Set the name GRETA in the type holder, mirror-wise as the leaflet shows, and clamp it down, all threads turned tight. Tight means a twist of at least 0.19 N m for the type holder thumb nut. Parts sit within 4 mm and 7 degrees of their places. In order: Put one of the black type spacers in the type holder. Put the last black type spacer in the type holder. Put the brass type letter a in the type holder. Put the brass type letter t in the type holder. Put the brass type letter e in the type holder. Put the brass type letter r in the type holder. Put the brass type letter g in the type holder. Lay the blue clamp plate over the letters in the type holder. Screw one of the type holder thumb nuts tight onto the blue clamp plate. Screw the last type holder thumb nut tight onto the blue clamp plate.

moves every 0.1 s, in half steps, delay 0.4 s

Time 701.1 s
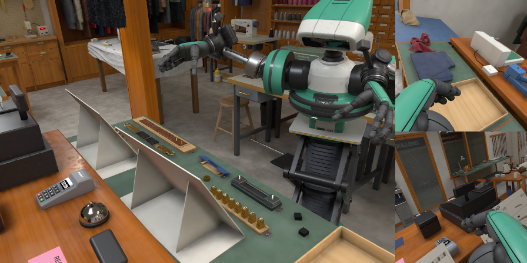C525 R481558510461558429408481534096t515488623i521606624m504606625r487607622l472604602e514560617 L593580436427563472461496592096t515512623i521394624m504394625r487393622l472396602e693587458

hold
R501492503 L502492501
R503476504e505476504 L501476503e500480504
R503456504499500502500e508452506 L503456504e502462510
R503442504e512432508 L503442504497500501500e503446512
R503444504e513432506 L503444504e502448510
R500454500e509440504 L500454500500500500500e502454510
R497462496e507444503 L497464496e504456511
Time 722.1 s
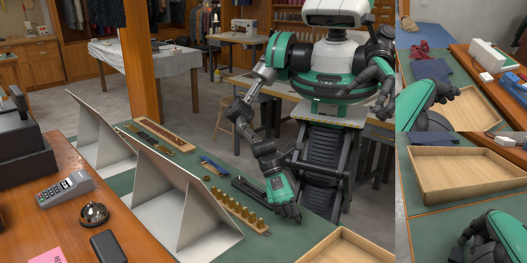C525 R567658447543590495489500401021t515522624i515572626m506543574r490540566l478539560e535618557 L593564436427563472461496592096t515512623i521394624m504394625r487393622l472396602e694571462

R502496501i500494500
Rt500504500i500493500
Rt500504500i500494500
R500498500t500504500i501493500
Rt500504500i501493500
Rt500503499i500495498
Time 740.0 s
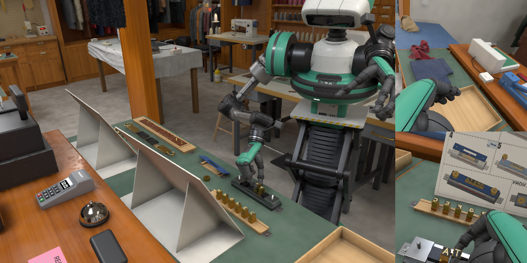C525 R542649477525590463416500445003t515534624i516558626m507545563r490542557l478541551e530623589 L593564436427563472461496592096t515512623i521394624m504394625r487393622l472396602e694571462

Rt502509497i501491497r500501499
R499500497t500503499i500497499
Rt500499500i500501500r500499500
R500498500t500499500i500501500r500499500
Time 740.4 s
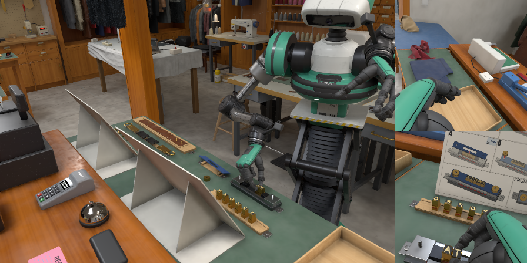C525 R542651476526588461416500445003t515534624i517558626m507545563r490542557l478541551e531624590 L593564436427563472461496592096t515512623i521394624m504394625r487393622l472396602e694571462

Rt500498500i500502500
R500496500t500498500i500502500
R500480500t500495500i499506500m500500502r500500502l500499501
R498464495t500495500i499507500r500499504l501498503e487488489
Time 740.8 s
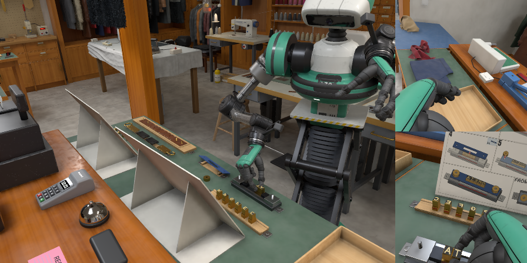C525 R542651476526589461416500445005t515532625i516559626m507545563r490542556l478541551e531624590 L593564436427562472461496592096t515512623i521394624m504394625r487393622l472396602e694571462

R485460471498498499500m500499507l501498505
R469470441m500499504r500499506l500500504
R455484418499496497500m500498505l500500502
R450494410m500499504r500500504l500500502
R451500412498496499500r500500502
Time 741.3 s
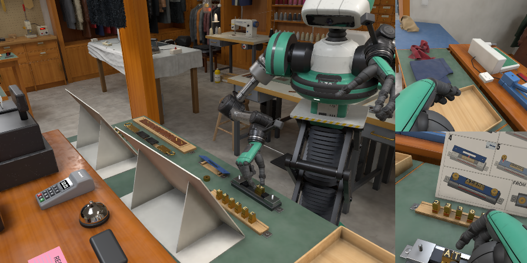C525 R542648476526588461416500445011t515529625i516563626m507545564r490541557l478541552e530623589 L593564436427563472461496592096t515512623i521394624m504394625r487393622l472396602e694571462

R458504425r500500502l500500502
R473518449m499501502
R486534473l500500502
R494542490l501500501
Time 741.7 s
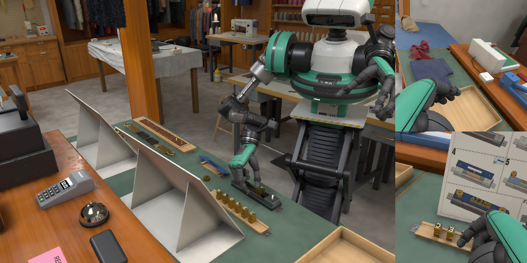C525 R535643464527588461417501443014t515526625i515568626m507543570r490540564l478540556e529621576 L593564436427563471461496592096t515512623i521394624m504394625r487393622l472396602e694571462

R496538498
R499524502m500500501e500502504
hold
hold
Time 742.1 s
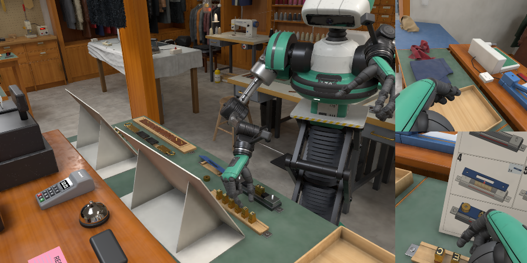C525 R528647450528588461418501442014t515526625i515568626m506543573r490540566l478539559e531619567 L593564436427563472461496592096t515512623i521394624m504394625r487393622l472396602e694571462

hold
hold
R498500499t500506500i500493500
hold
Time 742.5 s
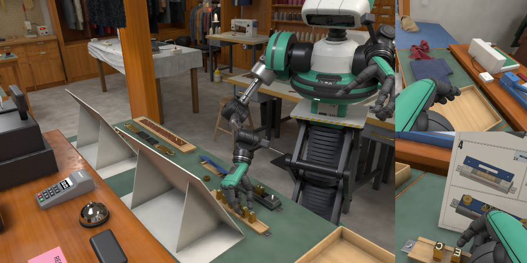C525 R528652450528588461418500442015t515526625i515568626m506543574r490540566l479539559e532620568 L593564436427563472461496592096t515512623i521394624m504394625r487393622l472396602e694571462

R499498497i500493500
Rt500505500i501493500
Rt500505500i501493500
Rt500503500i500495500
Rt501504498i501493497m500500499
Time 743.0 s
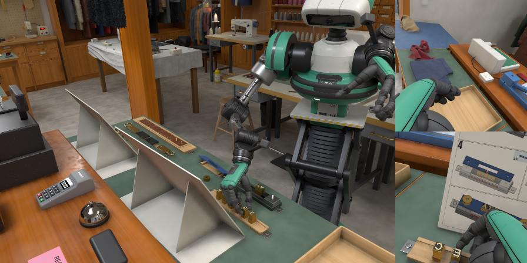C525 R527652449528588461418500443007t515531625i516562626m506543574r490540566l479539559e532620567 L593564436427563472461496592096t515512623i521394624m504394625r487393622l472396602e694571462

Rt501509497i502489496m500500497r500500497l500500498
Rt501513496i502487495
R500496500t501513496i502489496m500500497r500500497l501500497
R501482503t501514496i502488496m500500497r500500497
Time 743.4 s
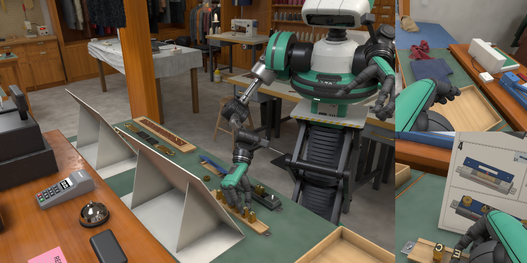C525 R527652449528588461418500443003t515533625i516559627m506543574r490540566l479539559e532620567 L593564436427562472461496592096t515512623i521394624m504394625r487393622l472396602e694571462

R505464507m500500497r500500497l501500498
R525456527t502513496m500500497r500500497l500500498
R539460552
R518480582i502487495m500500497r500501497l500500498
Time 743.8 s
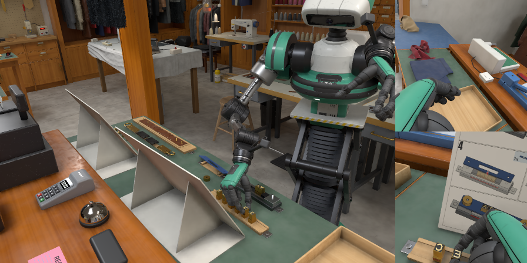C525 R527652449528588461418500443002t515533625i516557626m506543571r490540563l479540557e532620567 L593564436427563472461496592096t515512623i521394624m504394625r487393622l472396602e694571462

R486498598
R475512599m500500497r500501498l500501498e469486603
R485514588
R513512566m500501498r499501498
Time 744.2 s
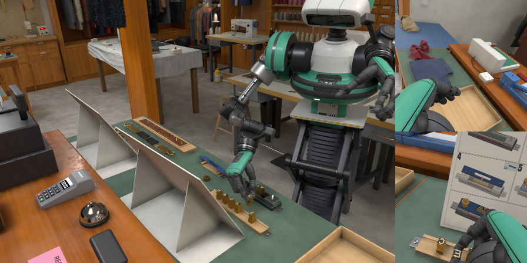C525 R532644456528588460418500443002t515534624i516557626m506544568r490540560l479540554e531620571 L593564436427563472461496592096t515512623i521394624m504394625r487393622l472396602e694571462

R539508543
R551504527500500500500m500501498r500501499l500501499
R544504519
R526504510
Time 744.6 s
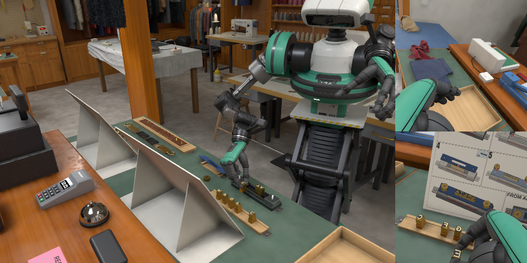C525 R529646475528588460418500443002t515533624i516557626m506544564r490541558l479541552e525619590 L593564437427563472461496592096t515512623i521394624m504394625r487393622l472396602e694571462

R509502504r500502499
hold
hold
hold
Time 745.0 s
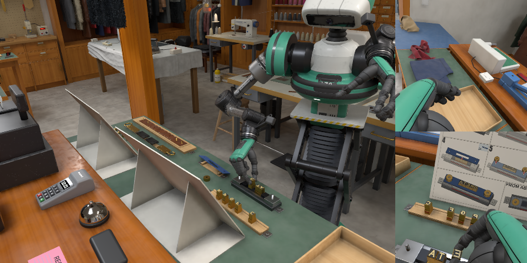C525 R537647480527588460418500443003t515533624i516557626m506545563r490542556l478541551e527620596 L593564436427562472461496592096t515512623i521394624m504394625r487393622l472396602e694571462

R504506495500504500500
R508512493500506500500
R508516493499506497500
R504516497497502496500
R503512499
R501504498496500498500
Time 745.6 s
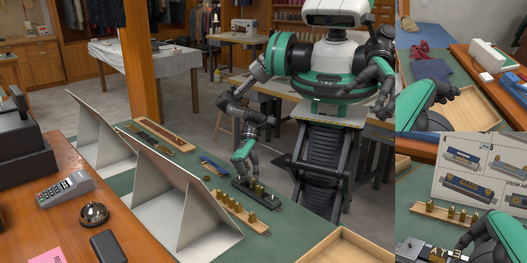C525 R538647480527588460418500443003t515533624i516557626m506545562r490543556l478542551e528621596 L593564436427562472461496592096t515512623i521394624m504394625r487393622l472396602e694571462

hold
R501500498
hold
hold
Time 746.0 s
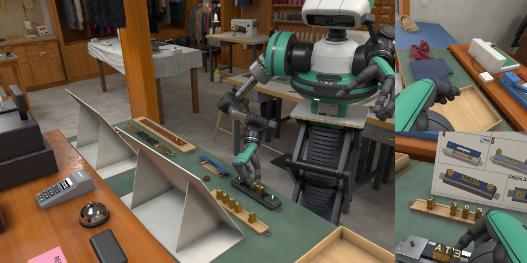C525 R540651479528587459417501445003t515534624i516557626m506545562r490543556l478542551e529622595 L593564436427563472461496592096t515512623i521394624m504394625r487393622l472396602e694571462

hold
Rt501506498i500493498
Rt500499500i500499500
Ri500501500
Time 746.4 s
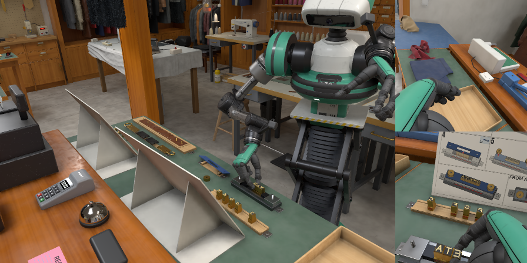C525 R540651479528586458416501445003t515534624i516557626m506545562r490543556l478542551e530623596 L593564436427562472461496592096t515512623i521394624m504394625r487393622l472396602e694571462

Rt500499500i500502500
Rt500498500i500502500
R500498500t500497500i500503500
R500482500t500493500i499509499m500499504r500498504l500499501
R494462499t500495500i499507499l501498505
R465458494501498503500t500498500m500499508r500498507l500499504
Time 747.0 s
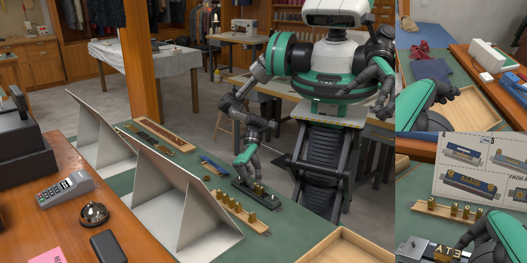C525 R540651479528586458416501445006t515532624i516559626m506545562r490543556l478542551e530623595 L593564436427563472461496592096t515512623i521394624m504394625r487393622l472396602e694571462

R433468488505496504500m500500505r500500504l500499503
R406482484507496503500m500500503r499500504l500500502e465466485
R396492481505496503500m500500502e468466484
R399498480505498504500m500500502r500500502l500500502
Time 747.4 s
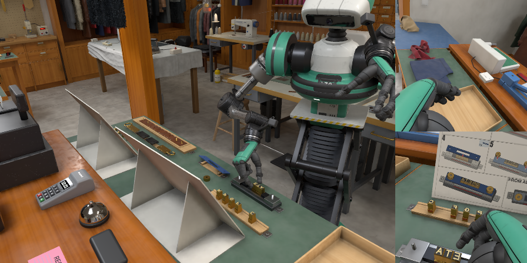C525 R539647479528586458416501445014t515526624i515566625m506544565r490542559l478540553e529622595 L593564436427563472461496592096t515512623i521394624m504394625r487393622l472396602e694571462

R412502485505498504500m500500502
R441518489m500500502r500499501l500500502
R467534495m500500502r500499501
R489542499m500500502l501500501
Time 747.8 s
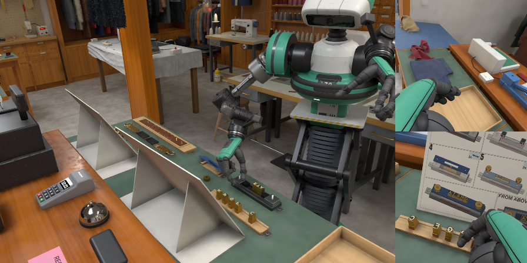C525 R526643476527588461418501443015t515526624i515568625m506544570r490541563l478540556e523616592 L593564436427562472461496592096t515512623i521394624m504394625r487393622l472396602e694571462

R497538501499500502500r500500501
R500524500
hold
hold
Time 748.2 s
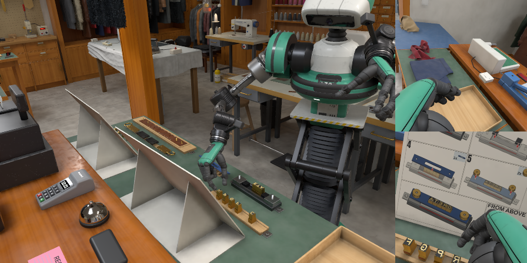C525 R510647473526589464418501442014t515526624i515568625m506543573r490541565l478540559e521614589 L593564436427563472461496592096t515512623i521394624m504394625r487393622l472396602e694571462

hold
R502500501t500506500i500496500
hold
R502500501t500505500i500495500
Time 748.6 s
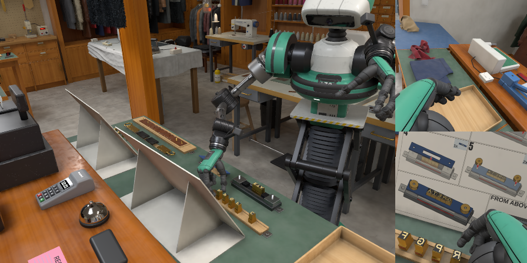C525 R509652473526589464419500442014t515526624i515568625m506543574r490540566l479540559e523616590 L593564436427563472461496592096t515512623i521394624m504394625r487393622l472396602e694571462

Rt500505500i500495500
Rt500505500i500495500
Rt500505500i500495500
Rt500501500i500498500
Rt501505498i501495498r500500499
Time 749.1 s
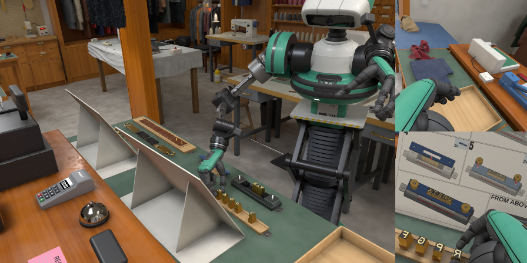C525 R509652473526590464419500442007t515531625i515564625m506543574r490540566l479540559e523616590 L593564436427563472461496592096t515512623i521394624m504394625r487393622l472396602e694571462

Rt501510497i501491497m500500497r500500497l500500498
R500496500t501513496i502489496
R502480501m500500497r500500497l501500497
R506464505i502489496m500500497r500500497
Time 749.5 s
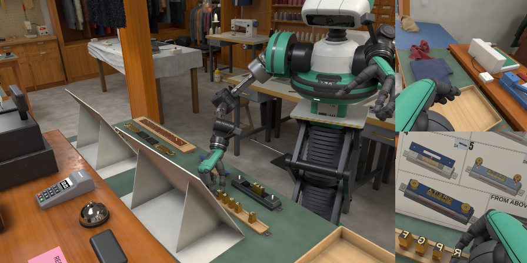C525 R509652473526590464418500442003t515534625i515560626m506543574r490540566l479540559e523616590 L593564436427562472461496592096t515512623i521394624m504394625r487393622l472396602e694571462

R529456518m500500497l501501498
R557462529500498500500m500500497r500500497l500500498
R581484521
R589504505t502513496m500500497r500501497l500500498e513516500
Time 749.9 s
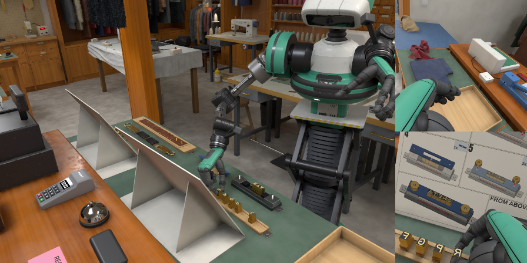C525 R510650473526590464418500442001t515535625i516559625m506543571r490540563l479540556e522616590 L593564436427563472461496592096t515512623i521394624m504394625r487393622l472396602e694571462

R586514506501498498500
R573514519m500500497r500501498l500501498
R557512529
R543508527500498500500m500501498r500501498l500501498
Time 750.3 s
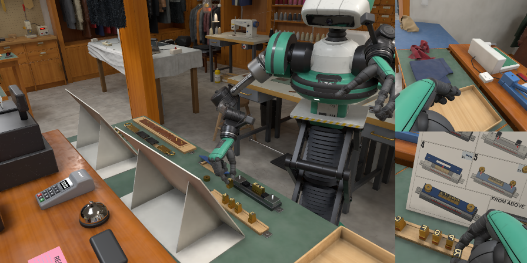C525 R521644477526589463419499441002t515535625i516559625m507544568r490540560l479540554e522615594 L593564437427562472461496592096t515512623i521394624m504394625r487393622l472396602e694571462

R524504516
hold
hold
hold
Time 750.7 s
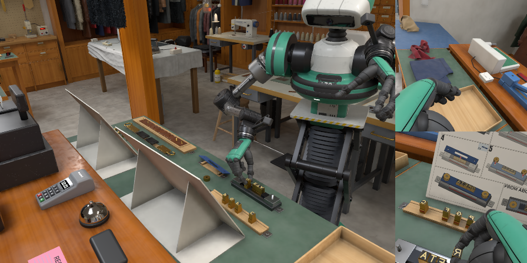C525 R535647481526589464419500441001t515535625i516559625m507544564r490541557l478541552e525618595 L593564436427563472461496592096t515512623i521394624m504394625r487393622l472396602e694571462

hold
R502502501500504500500
R505506503498508499500
R506512501
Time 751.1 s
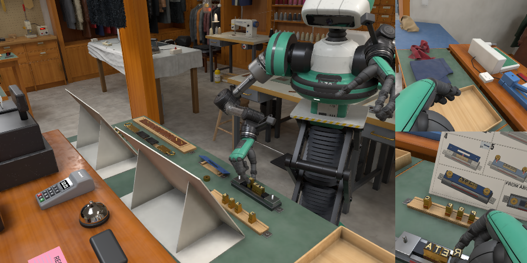C525 R537648482526590464420500440002t515535625i516559625m507545564r490542556l478541551e526619597 L593564436427563472461496592096t515512623i521394624m504394625r487393622l472396602e694571462

R503514499497504496500
R502512496497502496500
R502506496496500498500
hold
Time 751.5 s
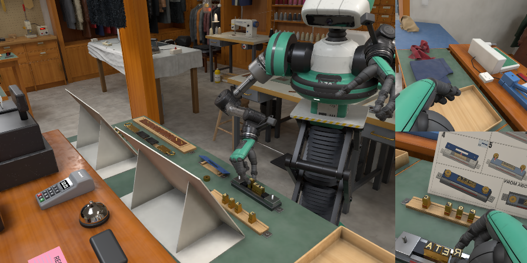C525 R537648483526589463418500442002t515535625i516559625m507545564r490542556l478541551e527619597 L593564436427563472461496592096t515512623i521394624m504394625r487393622l472396602e694571462

R502500501498500499500
hold
hold
R500498500
